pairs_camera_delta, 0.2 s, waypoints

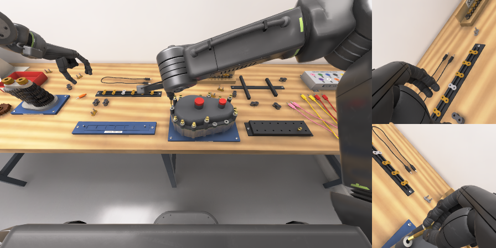R -51 -94 464, -3 51 86, -17 -85 49, 1, tips 13 33 104, 20 47 105, 5 47 105, -9 35 49, -18 34 45. L -360 -164 472, 1 60 80, -39 73 -55, 46, tips 13 -10 104, 20 -69 105, 5 -68 105, -8 -34 55, -18 -33 50. Base. Head 0 53. Camera 1349, 0 -60 -80

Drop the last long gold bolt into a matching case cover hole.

R: position x=+0 y=+0 z=+0 rotation rx=+0.0 ry=+0.4 rz=-0.3 grip=-1 thumb thumb_x=+1 thumb_y=+5 thumb_z=-2 index index_x=+0 index_y=-3 index_z=-1 middle middle_x=+0 middle_y=-3 middle_z=-2 ring ring_x=+0 ring_y=+1 ring_z=-1 little little_x=+0 little_y=+0 little_z=+0 | L: position x=+0 y=+0 z=+0 grip=+1 thumb thumb_x=+0 thumb_y=+0 thumb_z=+0 index index_x=+0 index_y=+0 index_z=+0 middle middle_x=+0 middle_y=+0 middle_z=+0 ring ring_x=+0 ring_y=+0 ring_z=+0 little little_x=+0 little_y=+0 little_z=+0
